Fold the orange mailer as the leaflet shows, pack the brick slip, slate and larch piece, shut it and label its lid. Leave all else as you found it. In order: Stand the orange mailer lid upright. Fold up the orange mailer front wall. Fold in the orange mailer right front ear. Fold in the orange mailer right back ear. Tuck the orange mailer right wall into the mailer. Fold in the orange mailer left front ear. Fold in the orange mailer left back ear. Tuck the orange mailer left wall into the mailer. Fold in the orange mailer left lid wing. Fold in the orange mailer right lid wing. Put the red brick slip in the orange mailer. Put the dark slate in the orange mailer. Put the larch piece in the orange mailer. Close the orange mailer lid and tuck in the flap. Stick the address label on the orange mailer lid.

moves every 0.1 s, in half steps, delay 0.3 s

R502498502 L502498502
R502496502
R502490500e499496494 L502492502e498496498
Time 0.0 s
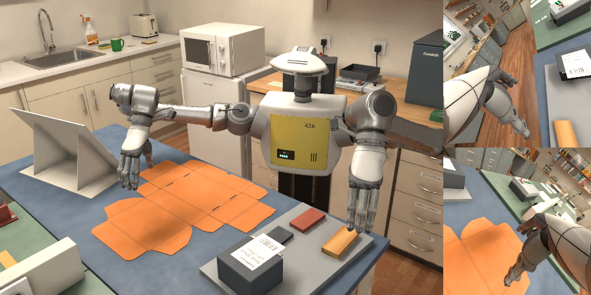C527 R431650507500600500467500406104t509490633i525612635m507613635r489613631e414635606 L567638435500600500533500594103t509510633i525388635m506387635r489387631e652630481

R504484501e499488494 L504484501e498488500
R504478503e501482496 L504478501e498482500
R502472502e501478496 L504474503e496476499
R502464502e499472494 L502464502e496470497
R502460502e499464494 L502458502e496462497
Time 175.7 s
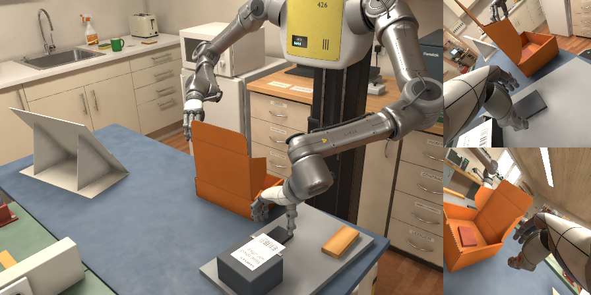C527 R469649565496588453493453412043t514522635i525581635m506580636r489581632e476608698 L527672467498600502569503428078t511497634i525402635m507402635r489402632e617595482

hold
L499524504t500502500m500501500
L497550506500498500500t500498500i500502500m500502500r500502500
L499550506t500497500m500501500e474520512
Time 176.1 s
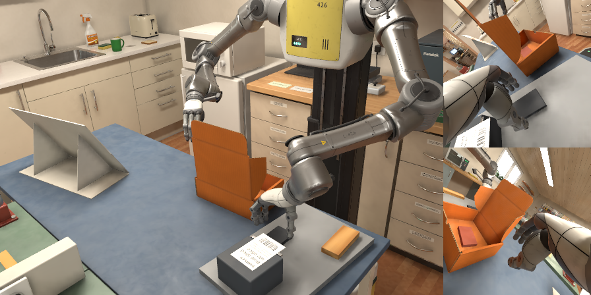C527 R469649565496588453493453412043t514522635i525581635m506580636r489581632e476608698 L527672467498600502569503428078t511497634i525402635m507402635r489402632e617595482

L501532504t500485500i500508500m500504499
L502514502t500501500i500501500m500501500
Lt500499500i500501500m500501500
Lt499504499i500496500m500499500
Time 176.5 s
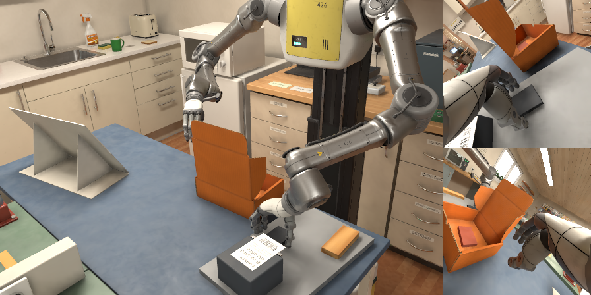C527 R468649565496588453493453412043t514522635i525581635m506580636r489581632e476608698 L526681468498600502570503428072t511493634i525405635m507404635r489403632e614598484

Lt500502499i500502500m500502500r500501500
Lt500498500i500506500m500505500r500505500
Lt501494500i500510500m500509500r500508500
Lt502490500i500511500m500511500r500510500
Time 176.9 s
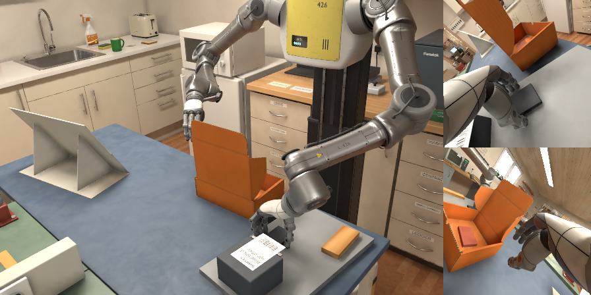C527 R469649565496588453493453412043t514522635i525581635m506580636r489581632e476608698 L526682468498600501570502428071t512492634i525405636m506405635r489403632e613598484

Lt502489500i500511500m500511500r500511500
Lt502489500i500503500m500511500r500511500
Lt500498500i500501500m500506500r500508500
Lt501487499i499507499m500501499
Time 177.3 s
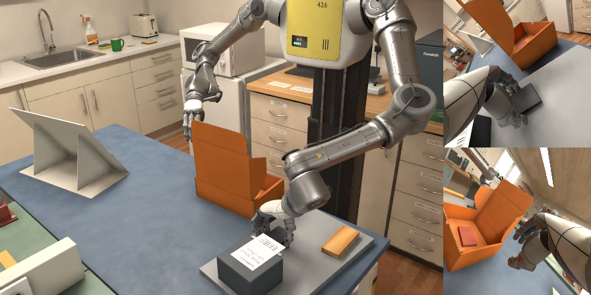C527 R469649565496588453493453412043t514522635i525581635m506580636r489581632e476608698 L526682468498600501570502429053t512487634i525417636m506417635r489414632e613598484

Lt502472495i499515497m500504498r500504499
Lt503461491i499519495m500507497r500505499
L502496502t503463491m500508497
L502472502t504461490i498521495m500511497
L502448502t503462490
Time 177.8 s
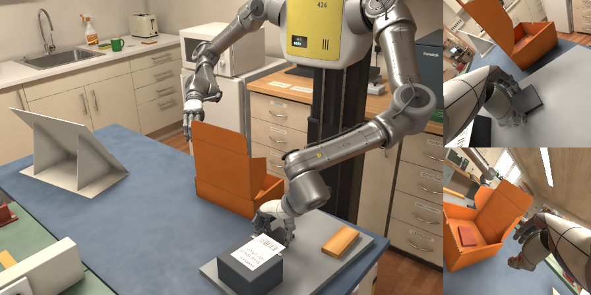C527 R469649565496588453493453412043t514522635i525581635m506580636r489581632e476608698 L526682468498600501570502428049t513485634i525420635m507419635r489419632e613598484

L502454502t503462490
L504478503t503462490
Lt503462490
Lt503462490
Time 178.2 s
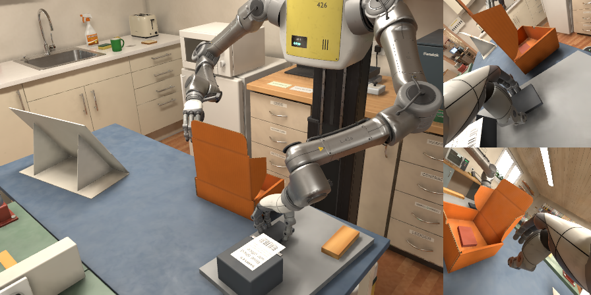C527 R468649565496588453493453412043t514522635i525581635m506580636r489581632e476608698 L526675468498600501570502429049t513484634i525420635m507419635r489419632e616596483

L500492500t503462490
L502460500t503462490
L502424502t503462490
L502406502t503462490
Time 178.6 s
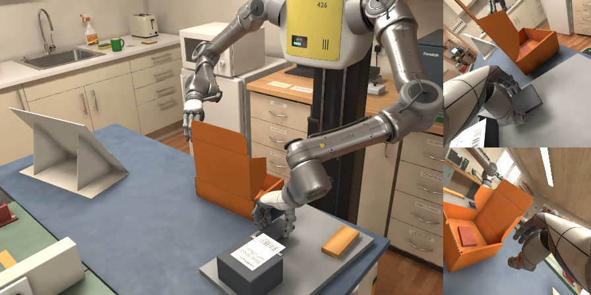C527 R469649565496588453493453412043t514522635i525581635m506580636r489581632e476608698 L526674468498600502570503428049t513484634i525420635m507419635r489419632e617595482

L505412505500498500500t503462490e517458481
L523446522502486498500t503462490e547468487
L542480543502472498500t503462490
L554498555500464500500t503462490
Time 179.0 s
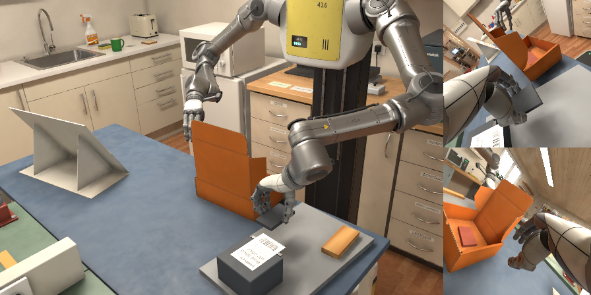C527 R469649565496588453493453412043t514522635i525581635m506580636r489581632e476608698 L526657468498600501570502429049t513484634i525420635m507419635r489419632e622587478

L553498557500462500500t503462490
L553498557502464500500t503462490
L552500557502464500500t503462490
L550500557500464500500t503462490
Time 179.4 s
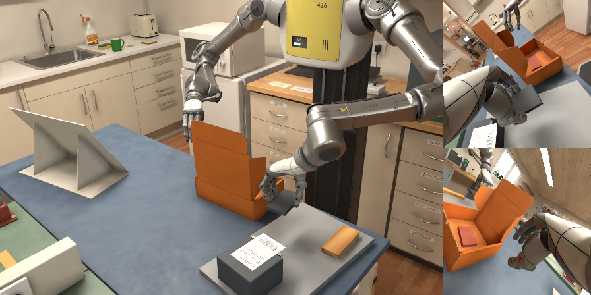C527 R469649565496588453493453412043t514522635i525581635m506580636r489581632e476608698 L536655478499600500585501448049t513484634i525420635m507419635r489419632e640584479

L549500559500464500500t503462490
L551500559502464500500t503462490
L545500558502464500500t503462490
L520500552500466500500t503462490
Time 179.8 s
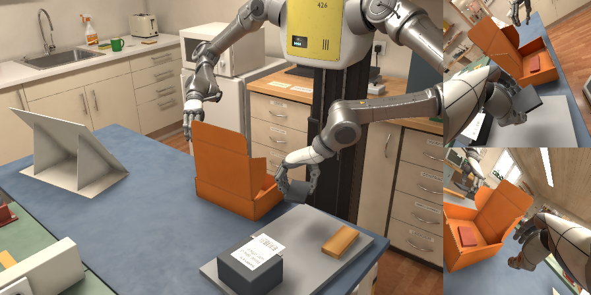C527 R469649565496588453493453412043t514522635i525581635m506580636r489581632e476608698 L546655490499600500596501472049t513484634i525420635m507419635r489419632e656586484

L490504549500468500500t503462490
L474506546500468498500t503462490
L470506548500468498500t503462490r500506498
L472506548498468498500t503462490
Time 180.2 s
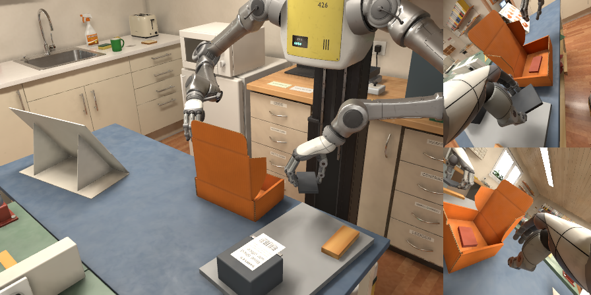C527 R469649565496588453493453412043t514522635i525581635m506580636r489581632e476608698 L551655501498600501600502497049t513484634i525420635m507419635r489419632e664597493

L472504548498468500500t503462490
L474504548498468500500t502462490m499512497r500503500
L472504548500470500500t502463490
L459506552500474498500t502463490
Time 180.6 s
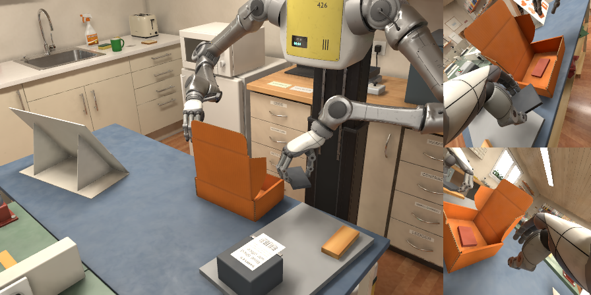C527 R469649565496588453493453412043t514522635i525581635m506580636r489581632e476608698 L545657510499600501598501521049t513484634i525420636m507418635r489422630e657614502

L445506554498478498500t502463490r500502500
L438506555498482498500t502463490
L436506555498482498500t502463490i499522494r500503500
L422510546498476498500t502463490
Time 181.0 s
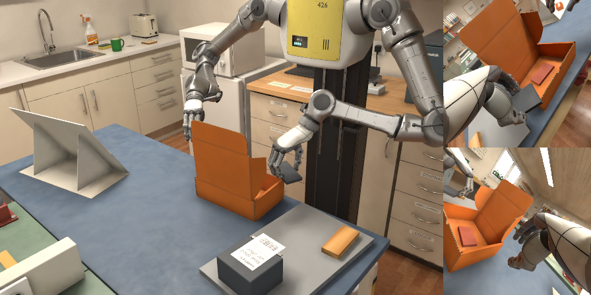C527 R469649565496588453493453412043t514522635i525581635m506580636r489581632e476608698 L537658521499600500591501541049t513484634i525419636m506418636r489422631e644628512

L405516537500468500500t502463490
L395518534500466500500t502463490e373522556
L400522528500468500500t502463490e384510552
L435538514498480502500t502463490e433504536
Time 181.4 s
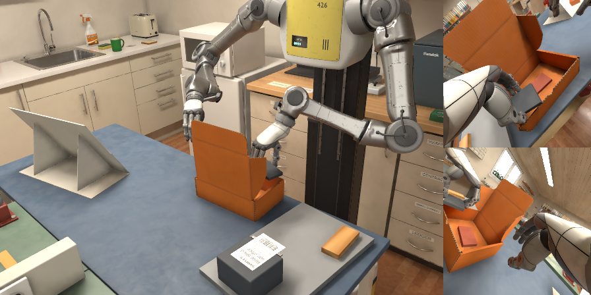C527 R469649565496588453493453412043t514522635i525581635m506580636r489581632e476608698 L523660529500600500584500554048t513484634i526420635m506418636r489422631e629636521

L474556500t502463490e485504516
L497566491t502463490e509504506
L502564490t502463490e510504504
L499548494t502463490
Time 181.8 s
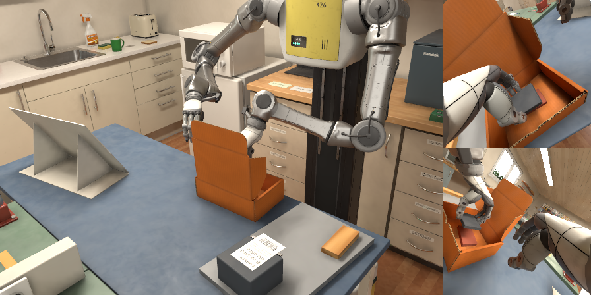C527 R468649565496588453493453412043t514522635i525581635m506580636r489581632e476608698 L505669534501600500572500569048t513484634i526420635m506418636r489422631e607639532

L500528498t502463490
L502518500t502463490
L504518499500500500500t501471494i498517496m500509497
Lt500490499i499506499m500503499r500501500
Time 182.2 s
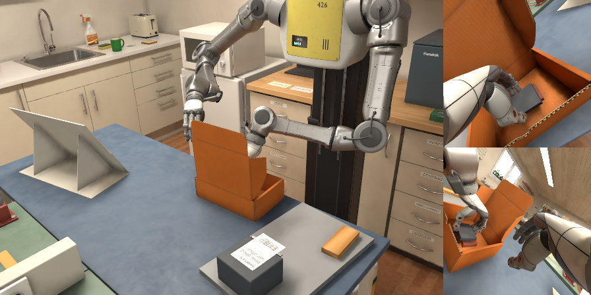C527 R468649565496588453493453412043t514522635i525581635m506580636r489581632e476608698 L504679533500600500573500569048t513484634i526420635m506418636r489422631e609640533

Lt500500499i500499500m500499500r500500501
L504508499t500501500r500499501
Li500499500m500499500r500498501
Li500499500m500498500r500497501
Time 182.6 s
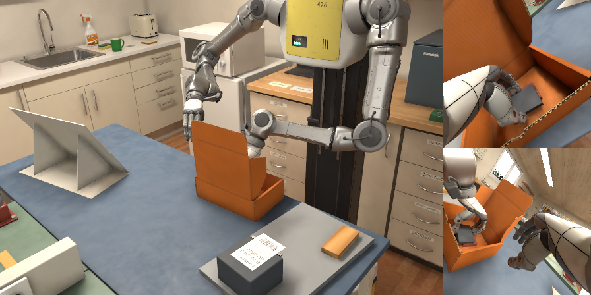C527 R469649565496588453493453412043t514522635i525581635m506580636r489581632e476608698 L504681533500600498573501569051t513486634i526419636m507418636r489423630e609640533

Lt500501500i500497500m500496500r500494501
Lt500503500i500493500m500494500r500489502
Lt499505500i500492500m500493500r500486502
Lt500502500i499494500r499484501
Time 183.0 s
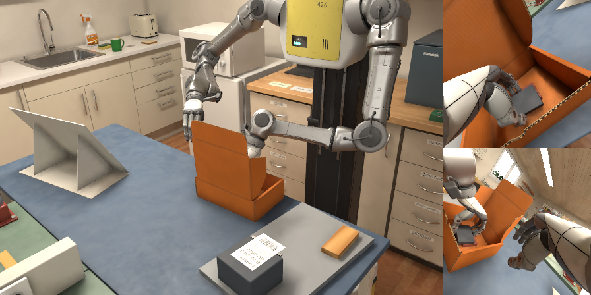C527 R469649565496588453493453412043t514522635i525581635m506580636r489581632e476608697 L504681533500600498573501569054t512488634i526417636m507416636r489422630e609640533

Li499496500r499494500
Lt500498500r500499500
L504494501m500497500r500503500
L508464503m500497500
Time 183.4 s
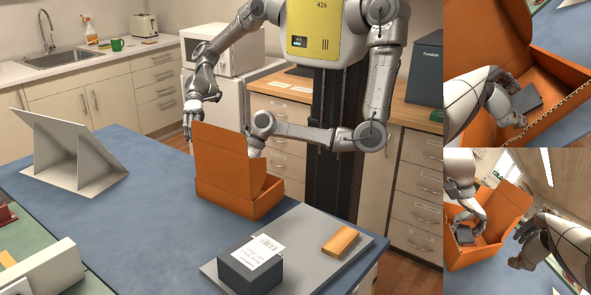C527 R468649565496588453493453412043t514522635i525581635m506580636r489581632e476608698 L504682533500600499572501569064t512491634i525410636m507411635r488406632e609640534

L509430506
L511414508m500501500e484492487
L515414508t500498500i500501500r500501500e484490485
L535438496t500497500m500501500r500502500e511494484
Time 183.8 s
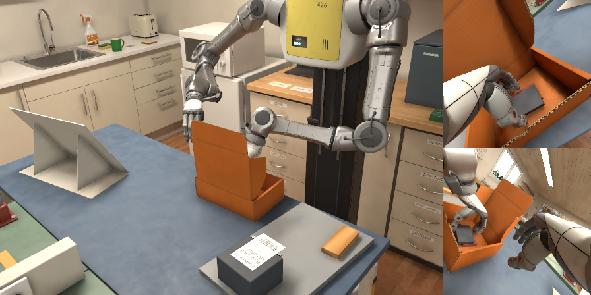C527 R468649565496588453493453412043t514522635i525581635m506580636r489581632e476608698 L505675533500600500572500569064t512489634i525409636m507408635r489409632e609640533

L559468483t501486499i500507500m500503500e543500483
L575484476t500499500i500502500e562502482
L575484474500502500500t500497500i500502500m500501500e566498480
L565488472500514500500t499504500i500497500m500498500r500499500e566488468
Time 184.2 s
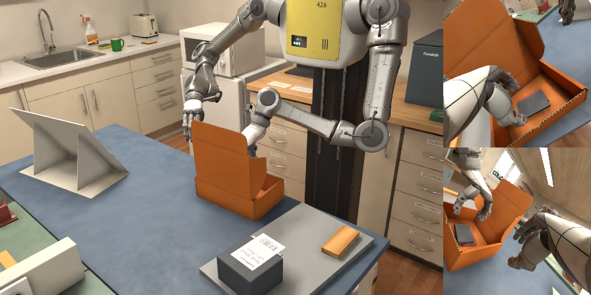C527 R468649565496588453493453412043t514522635i525581635m506580636r489581632e476608698 L512662533500600500573500569058t513485634i525411636m507410635r489410632e612639530

L555492472500526498500t499507500i500494500m500495500r500496500e568478454
L550492470500532498500t498510500i500492500m500494500r500494500
L550492470500532500500m500495500r500494500
L550492470502532500500
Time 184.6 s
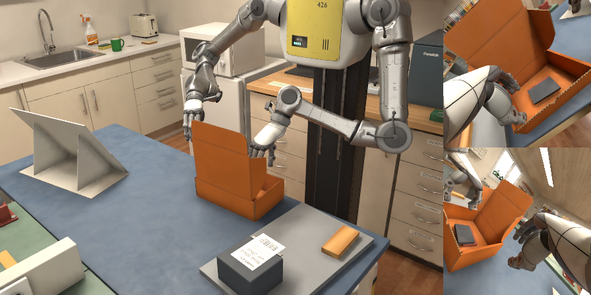C527 R469649565496588453493453412043t514522635i525581635m506580636r489581632e476608698 L525660527500600500579500561059t513485634i525411636m507409635r489409632e627637523

L551492472502532500500
L549492472502532502500t500501500
L550494468500532502500
L546498451500534500500
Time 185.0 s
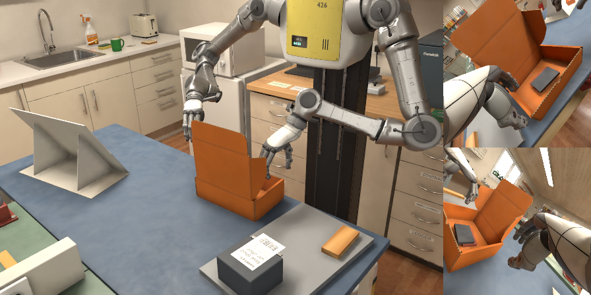C527 R469649565496588453493453412043t514522635i525581635m506580636r489581632e476608698 L535658520500600500591500541072t511493634i525405636m507405635r489404632e643629513

L543504432502538500500e564406433
L543506422502538500500e556394432
L543504420502538502500
L543506422502538502500
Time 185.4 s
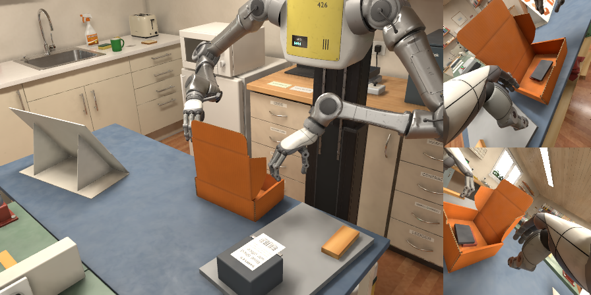C527 R469649565496588453493453412043t514522635i525581635m506580636r489581632e476608698 L545658511500600500599500516073t511494634i525405636m507404635r489403632e657614502

L541504420500538502500
L541504420500538500500
L541504420502538500500
L542506418502538500500
